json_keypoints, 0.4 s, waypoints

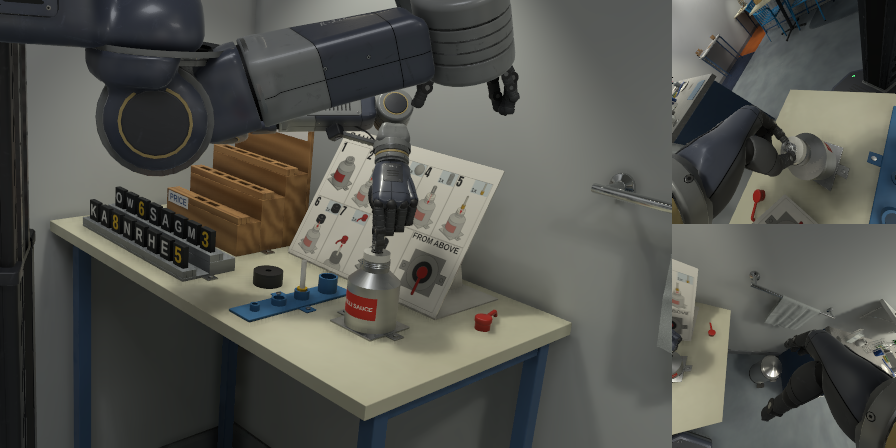R 491 63 436, 0 0 -100, 100 0 0, 96, tips 15 -12 123, 21 106 124, 4 106 125, -13 107 122, -28 104 102. L 469 300 154, 0 0 -100, 17 99 0, 5, tips 17 -33 124, 15 -62 125, 7 -45 63, -10 -43 56, -22 -42 51. Base. Camera 68 -1006 589, 23 93 -29, 97 -21 8
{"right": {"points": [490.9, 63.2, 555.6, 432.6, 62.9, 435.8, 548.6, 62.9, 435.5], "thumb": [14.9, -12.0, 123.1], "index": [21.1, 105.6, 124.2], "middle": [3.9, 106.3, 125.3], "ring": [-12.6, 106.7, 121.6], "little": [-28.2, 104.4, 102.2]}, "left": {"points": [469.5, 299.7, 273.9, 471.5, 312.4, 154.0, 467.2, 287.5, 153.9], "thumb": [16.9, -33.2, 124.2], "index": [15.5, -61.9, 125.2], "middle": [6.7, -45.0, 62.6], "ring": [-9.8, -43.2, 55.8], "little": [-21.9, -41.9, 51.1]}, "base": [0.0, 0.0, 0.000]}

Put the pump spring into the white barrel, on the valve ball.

{"right": {"points": [490.7, 63.4, 555.7, 432.4, 63.1, 435.9, 548.4, 63.1, 435.5]}, "left": {"points": [467.5, 301.8, 290.6, 470.2, 318.1, 170.6, 464.7, 286.0, 170.6], "thumb": [16.9, -27.1, 124.3], "index": [15.4, -67.9, 125.4], "middle": [6.7, -45.1, 62.8], "ring": [-9.9, -42.6, 56.0], "little": [-21.3, -41.2, 50.9]}, "base": [0.0, -0.2, 0.000]}
